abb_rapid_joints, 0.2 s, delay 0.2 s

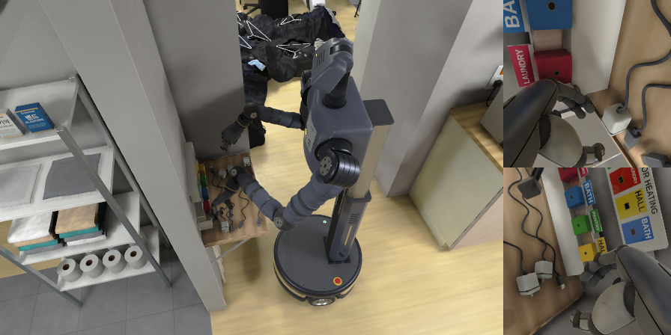R joints -4 19 0 129 25 -80 -37, 448 -246 176, 26 -28 -93, 72 69 0, 41, tips 15 19 125, 23 75 125, 6 75 125, -10 40 66, -21 39 60. L joints 28 3 -60 78 -25 -101 32, 495 100 65, -9 72 -69, -99 0 13, 42, tips 15 -18 124, 24 -75 125, 6 -76 126, -10 -40 66, -22 -39 60. Torso joints 846. Base. Camera 331 887 1385, 1 -63 -78, -100 5 -6
T_ROB_R: MoveAbsJ [-4.4,18.7,0.3,128.6,24.6,-79.9,-37.2], vmax, fine, tool0;
T_ROB_R: g_MoveTo 40.6;
T_ROB_R: Set_thumb [14.7,19.3,124.6];
T_ROB_R: Set_index [23.4,74.8,125.0];
T_ROB_R: Set_middle [6.0,75.0,125.3];
T_ROB_R: Set_ring [-9.8,40.1,65.8];
T_ROB_R: Set_little [-20.9,38.9,59.6];
T_ROB_L: MoveAbsJ [28.0,2.8,-60.0,77.8,-24.9,-101.5,32.0], vmax, fine, tool0;
T_ROB_L: g_MoveTo 42.4;
T_ROB_L: Set_thumb [15.1,-18.0,124.1];
T_ROB_L: Set_index [23.7,-75.3,125.2];
T_ROB_L: Set_middle [6.0,-75.6,125.6];
T_ROB_L: Set_ring [-10.0,-40.3,66.3];
T_ROB_L: Set_little [-21.7,-39.4,59.7];
Set_torso [845.9];
Set_base [0.0,0.0,0.0];

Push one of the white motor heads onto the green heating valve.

T_ROB_R: MoveAbsJ [-3.8,18.7,0.1,127.9,24.6,-80.0,-37.2], vmax, fine, tool0;
T_ROB_R: Set_thumb [14.7,19.0,124.6];
T_ROB_R: Set_index [23.4,75.0,125.9];
T_ROB_R: Set_middle [6.0,75.2,125.4];
T_ROB_R: Set_little [-20.6,38.9,59.7];
T_ROB_L: MoveAbsJ [28.3,1.7,-60.6,72.5,-24.3,-97.7,33.8], vmax, fine, tool0;
T_ROB_L: g_MoveTo 43.9;
T_ROB_L: Set_thumb [15.3,-17.8,124.2];
T_ROB_L: Set_index [23.7,-75.4,125.2];
T_ROB_L: Set_middle [6.4,-78.6,125.7];
T_ROB_L: Set_ring [-10.0,-40.4,66.4];
T_ROB_L: Set_little [-21.3,-39.6,59.8];
